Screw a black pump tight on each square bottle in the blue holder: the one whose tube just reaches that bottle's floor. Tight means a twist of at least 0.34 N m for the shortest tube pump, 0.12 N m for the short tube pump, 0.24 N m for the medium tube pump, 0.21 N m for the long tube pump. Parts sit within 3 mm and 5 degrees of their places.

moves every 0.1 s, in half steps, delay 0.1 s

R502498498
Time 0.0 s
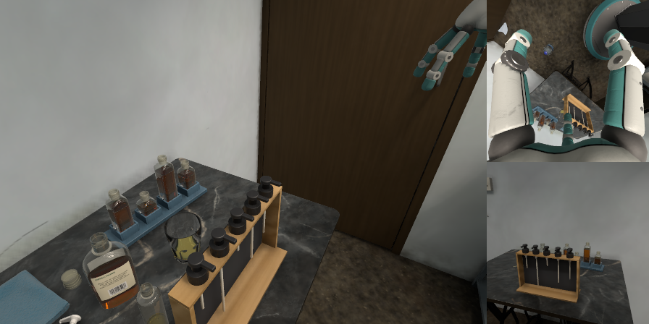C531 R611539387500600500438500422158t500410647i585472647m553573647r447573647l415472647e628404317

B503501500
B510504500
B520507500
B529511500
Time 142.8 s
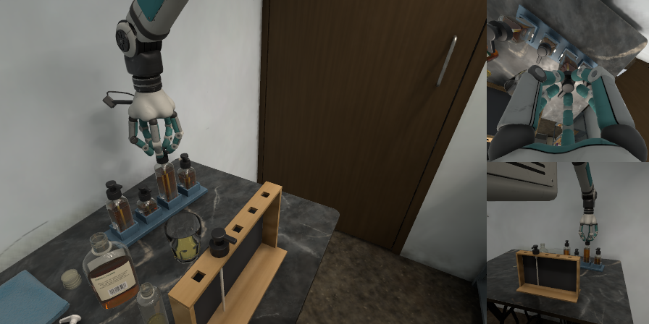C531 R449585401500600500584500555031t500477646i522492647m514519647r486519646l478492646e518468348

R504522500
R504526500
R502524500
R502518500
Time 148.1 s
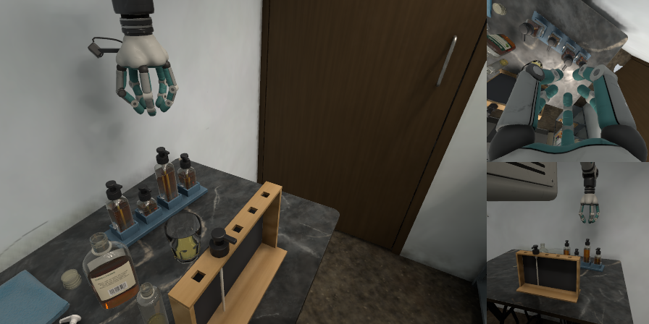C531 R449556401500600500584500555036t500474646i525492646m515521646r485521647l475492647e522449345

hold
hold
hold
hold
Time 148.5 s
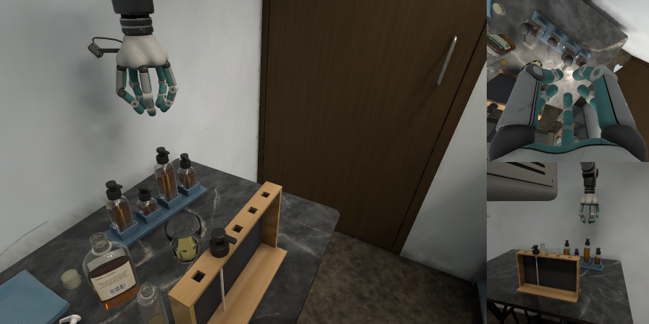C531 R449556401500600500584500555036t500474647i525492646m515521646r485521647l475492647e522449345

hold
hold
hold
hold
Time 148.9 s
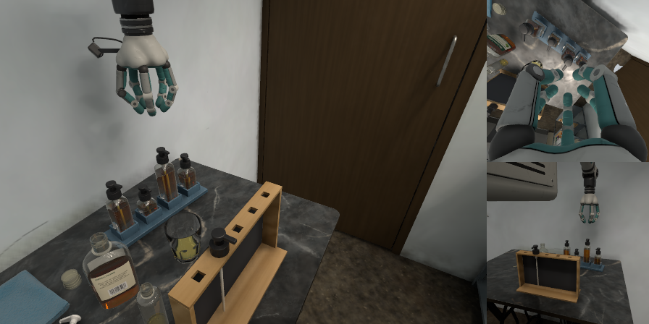C531 R449556401500600500584500555036t500474647i525492646m515521646r485521647l475492647e522449345

done
